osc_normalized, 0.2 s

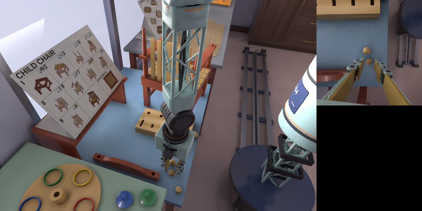R 559 367 47, 0 0 -100, -99 15 0, 38. Base. Camera 479 778 819, 24 -68 -70, -94 -33 0

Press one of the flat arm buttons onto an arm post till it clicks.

[0.002, 0.001, -0.077, 0.000, 0.000, 0.000, 0.57, 0.000, 0.000, 0.000]
